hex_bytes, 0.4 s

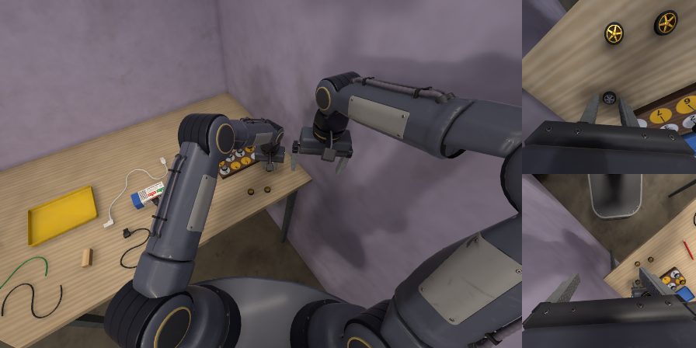R 149 466 373, 0 100 0, -99 0 11, 110. L 34 717 581, 1 99 15, -99 0 11, 35. Camera 740, 0 80 60, 100 0 0

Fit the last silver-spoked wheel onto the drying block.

800800800800800800000804804841800800800AE4
